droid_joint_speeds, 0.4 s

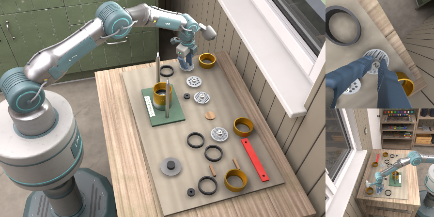R joints -32 64 57 3 51 74, 673 408 38, 9 10 -99, 68 72 13, 19. Torso joints 200. Base. Camera 492 -837 1182, 3 64 -77, 100 -4 0

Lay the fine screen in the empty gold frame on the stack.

[0.09, -0.43, 0.49, 0.01, -0.03, -0.10, 0.90, 0.000, 0.000, 0.000, 0.000]
